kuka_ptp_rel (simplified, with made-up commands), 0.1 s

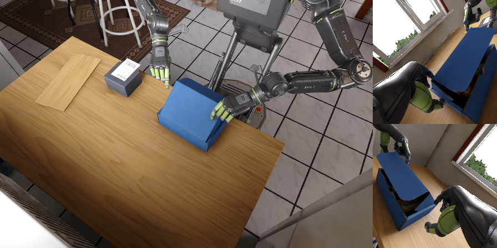R joints 51 60 -64 120 43 -38 39, 490 -144 136, 25 27 -93, 81 47 35, 32, tips 15 15 124, 15 80 125, 6 43 75, -10 41 66, -22 39 60. L joints 49 51 -59 109 53 -36 15, 530 114 129, 29 -27 -92, -69 61 -40, 33, tips 15 -15 124, 14 -82 125, 6 -43 74, -10 -41 66, -21 -39 59. Torso joints 404. Base. Camera 1035 262 918, -45 -26 -85, -51 86 0

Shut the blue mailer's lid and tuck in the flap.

R: PTP_REL {A1 2.35, A2 2.15, A3 -1.96, A4 2.44, A5 4.16, A6 -0.21, A7 -3.44}
R: GRIP(32.4)
L: PTP_REL {A1 2.65, A2 -0.87, A3 -1.23, A4 -1.05, A5 3.06, A6 -3.15, A7 -3.30}
L: GRIP(32.7)
